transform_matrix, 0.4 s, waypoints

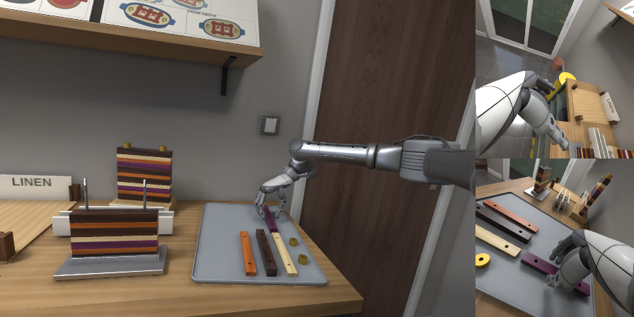R 598 -540 36, -9 9 -99, 67 74 0, 32, tips 15 26 134, 25 74 135, 7 74 135, -11 75 131. L 575 227 371, 64 -49 -59, -36 -87 33, 104, tips 9 10 133, 25 -112 135, 7 -113 135, -11 -113 131. Base. Camera 195 89 386, 66 -72 -21, -72 -69 9
right matrix: -0.736 0.671 -0.094 0.598 0.665 0.742 0.090 -0.540 0.130 0.004 -0.991 0.036; gripper: 0.032; thumb: 0.015 0.026 0.134; index: 0.025 0.074 0.135; middle: 0.007 0.074 0.135; ring: -0.011 0.075 0.131
left matrix: 0.676 -0.359 0.644 0.575 0.003 -0.872 -0.490 0.227 0.737 0.333 -0.588 0.371; gripper: 0.104; thumb: 0.009 0.010 0.133; index: 0.025 -0.112 0.135; middle: 0.007 -0.113 0.135; ring: -0.011 -0.113 0.131
base: 0.000 0.000 0.000

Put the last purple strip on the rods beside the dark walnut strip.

right matrix: -0.736 0.671 -0.093 0.598 0.665 0.741 0.089 -0.540 0.129 0.004 -0.992 0.023; middle: 0.007 0.073 0.135; ring: -0.011 0.074 0.131
left matrix: 0.675 -0.360 0.644 0.575 0.004 -0.872 -0.490 0.227 0.738 0.333 -0.587 0.371
